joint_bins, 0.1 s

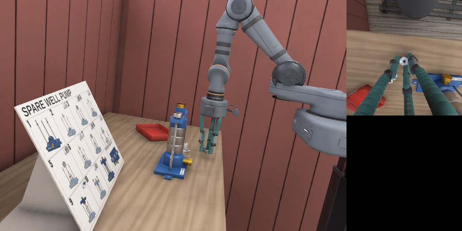R joints 22 -12 38 142 0 1 -58, 439 -98 38, -1 0 -100, -74 67 1, 28. Torso joints 803. Base. Camera 461 1018 410, 11 -97 -23, -98 -14 13

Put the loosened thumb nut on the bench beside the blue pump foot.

129 126 129 128 129 127 129 45 128 128 128 128
